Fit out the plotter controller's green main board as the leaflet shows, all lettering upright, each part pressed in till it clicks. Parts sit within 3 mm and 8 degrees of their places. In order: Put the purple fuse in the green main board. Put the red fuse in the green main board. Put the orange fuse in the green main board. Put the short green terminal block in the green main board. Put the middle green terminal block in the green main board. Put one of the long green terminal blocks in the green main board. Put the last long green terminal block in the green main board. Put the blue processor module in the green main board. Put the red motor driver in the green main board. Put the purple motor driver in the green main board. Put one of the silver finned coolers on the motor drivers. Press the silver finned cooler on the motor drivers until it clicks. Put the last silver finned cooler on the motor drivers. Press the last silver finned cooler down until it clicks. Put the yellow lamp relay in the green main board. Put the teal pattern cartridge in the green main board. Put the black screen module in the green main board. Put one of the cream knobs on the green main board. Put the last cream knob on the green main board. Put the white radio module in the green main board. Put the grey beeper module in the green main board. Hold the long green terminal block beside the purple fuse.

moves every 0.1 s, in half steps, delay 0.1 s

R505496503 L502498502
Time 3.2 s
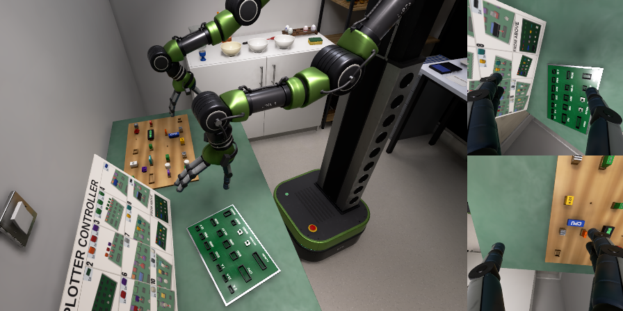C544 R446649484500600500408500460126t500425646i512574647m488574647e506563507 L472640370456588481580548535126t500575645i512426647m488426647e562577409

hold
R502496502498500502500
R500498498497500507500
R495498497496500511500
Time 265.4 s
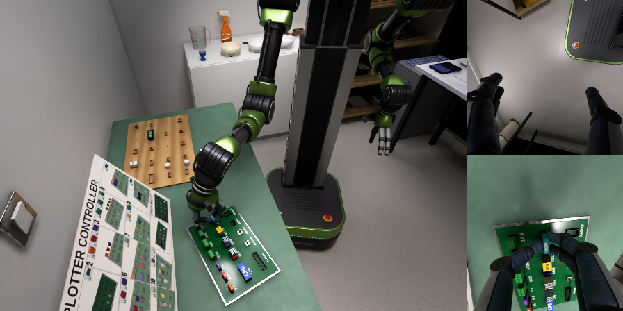C544 R475674365513599507585486551005t500489644i512512647m488511647e516630448 L641688457495593464513537592126t500575645i512426647m488426647e653615545

Rt500498500
hold
Rm500502500
R501490504496500501500t500498501
R501474504491500504500t500498501
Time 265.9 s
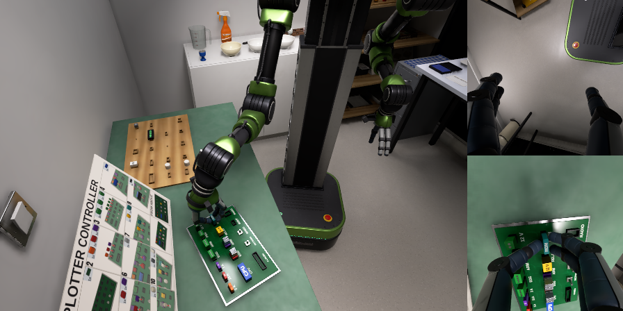C544 R475674365513599507585486551010t500487644i512514646m488514646e516630448 L641688457495593464513537592126t500575645i512426647m488426647e653615545

R500460508477500515500t500489501i500509500m500509500
R499452515460500535500t500481501i500518501m500517500
R491450535444498556500t500475501i500525501m500524500
R475452560434494579500t500479500i500521500m500521500
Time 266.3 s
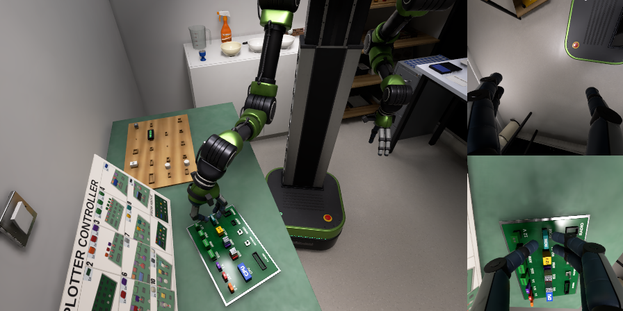C544 R474669365506600496585497552027t500477645i512521646m488522647e518634454 L641688457495593464513537592126t500575645i512426647m488426647e653615545

R457458592435488591500
R438466617443484593500
R427474633459480588500
R419484643475478579500
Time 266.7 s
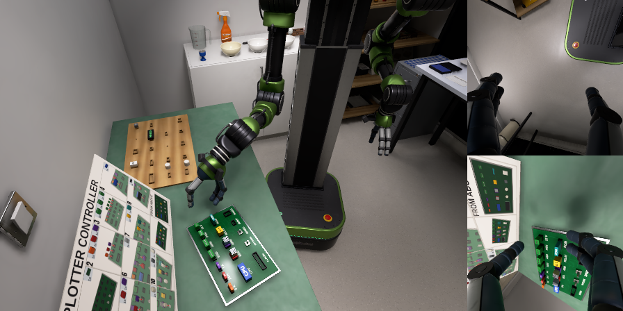C544 R467663376464586463572551547068t500457645i512542646m488541647e531643483 L642688457495593464513537592126t500575645i512426647m488426647e653615545

R418492647490478569500
R416498648502482559500
R414500648510486549500
R410502649515490542500
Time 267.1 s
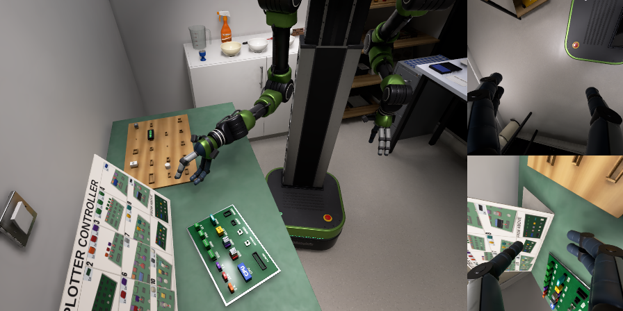C544 R452660398439561449540579546069t500456645i512542646m488542647e543643505 L641688457495593464513537592126t500575645i512426647m488426647e653615545

R406500650518492537500
R404500650523492532500
R405502648528490527500
R405504646535488521500
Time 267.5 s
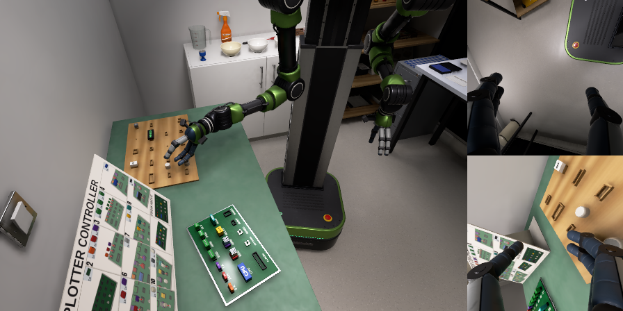C544 R437659422430551450519581555069t500456645i512542646m488542647e553642504 L641688457495593464513537592126t500575645i512426647m488426647e653615545

R405504646542484514500
R405506646550480506500
R405506646560472496500
R405508644572466483500
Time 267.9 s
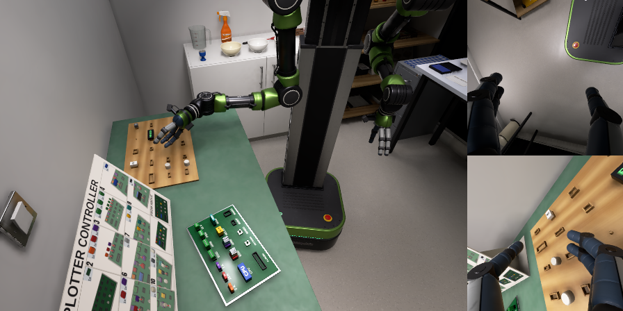C544 R421660445428553454505569572069t500456645i512542646m488542647e547643495 L641688457495593464513537592126t500575645i512426647m488426647e653615545

R407510635581458465500
R415516623589454445500
R429518602588456429500
R446522574582460420500
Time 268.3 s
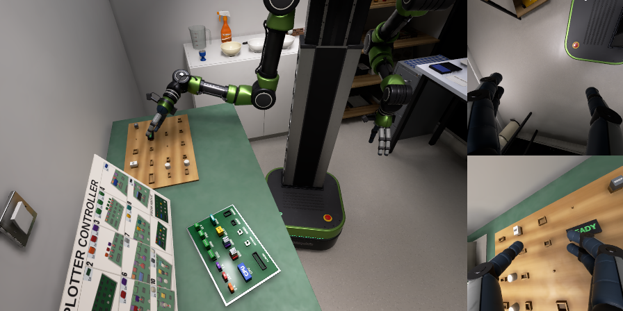C544 R406662467446577467493535593069t500456645i512542646m488542647e520643495 L641688457495593464513537592126t500575645i512426647m488426647e653615545

R466522544566468421500
R482522520545476432500
R493520506529486451500
R500516500515492473500
